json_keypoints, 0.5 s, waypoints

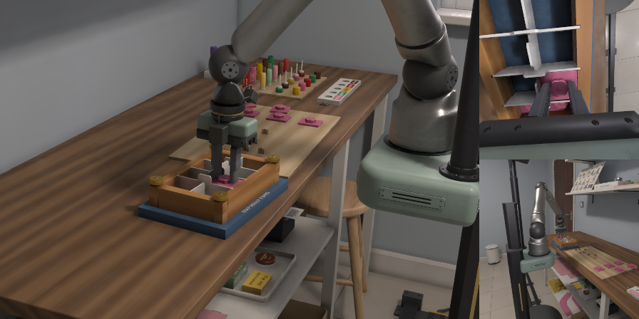R 366 343 79, 0 0 -100, -100 9 0, 27. Base. Camera -174 1616 639, 35 -87 -36, -92 -39 4
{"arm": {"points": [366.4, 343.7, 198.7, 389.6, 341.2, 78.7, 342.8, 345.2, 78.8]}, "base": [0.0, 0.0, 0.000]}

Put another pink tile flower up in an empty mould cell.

{"arm": {"points": [366.2, 343.2, 165.6, 376.1, 342.0, 45.6, 356.0, 343.5, 45.6]}, "base": [0.0, 0.3, 0.000]}
